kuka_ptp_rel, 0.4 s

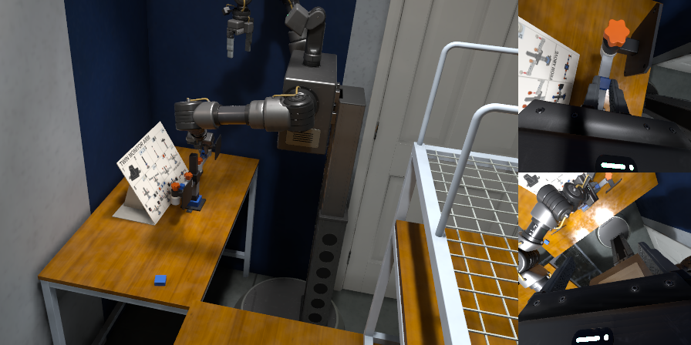R joints 159 15 -105 112 -62 63 -141, 330 -81 1481, 0 0 -100, -40 -92 0, 110. L joints 80 -1 -108 82 -42 -1 -102, 475 -135 1002, -3 -50 -87, -100 7 0, 17. Torso joints 914. Base. Camera 34 1718 2013, 9 -86 -50, -99 -14 7

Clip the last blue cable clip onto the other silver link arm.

R: PTP_REL {A1 0.00, A2 0.08, A3 -0.02, A4 0.06, A5 0.00, A6 -0.02, A7 -0.02}
L: PTP_REL {A1 -0.82, A2 -1.87, A3 -0.98, A4 -2.63, A5 -0.55, A6 -0.15, A7 0.03}
L: GRIP(0.4)
